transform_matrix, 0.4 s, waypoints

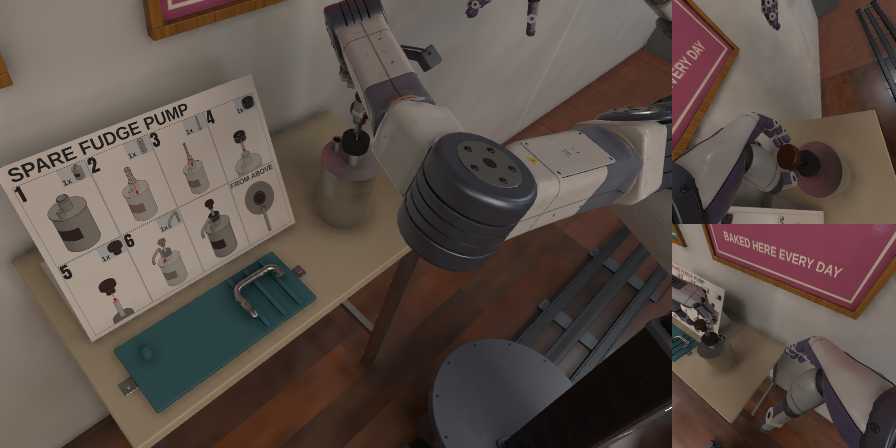R 476 149 356, -33 32 -89, 80 60 -8, 96, tips 15 -12 123, 21 106 124, 4 106 125, -13 107 122, -28 104 102. L 384 449 268, 1 0 -100, -80 60 -1, 42, tips 15 -18 124, 24 -75 125, 6 -75 125, -10 -41 63, -22 -40 56. Base. Camera -247 801 796, 57 -31 -76, -34 -93 13
right matrix: -0.502 0.798 -0.333 0.476 0.734 0.597 0.325 0.149 0.458 -0.081 -0.885 0.356; gripper: 0.096; thumb: 0.015 -0.012 0.123; index: 0.021 0.106 0.124; middle: 0.004 0.106 0.125; ring: -0.013 0.107 0.122; little: -0.028 0.104 0.102
left matrix: -0.602 -0.799 0.006 0.384 -0.799 0.602 -0.003 0.449 -0.001 -0.007 -1.000 0.268; gripper: 0.042; thumb: 0.015 -0.018 0.124; index: 0.024 -0.075 0.125; middle: 0.006 -0.075 0.125; ring: -0.010 -0.041 0.063; little: -0.022 -0.040 0.056
base: 0.000 0.000 0.000

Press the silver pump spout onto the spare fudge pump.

right matrix: -0.494 0.806 -0.327 0.476 0.739 0.587 0.330 0.149 0.458 -0.079 -0.885 0.355
left matrix: -0.601 -0.799 0.001 0.385 -0.799 0.601 -0.014 0.449 0.011 -0.009 -1.000 0.308; gripper: 0.031; thumb: 0.015 -0.024 0.124; index: 0.024 -0.069 0.125; middle: 0.006 -0.068 0.125; ring: -0.010 -0.041 0.066; little: -0.021 -0.039 0.059
base: 0.000 0.001 0.000
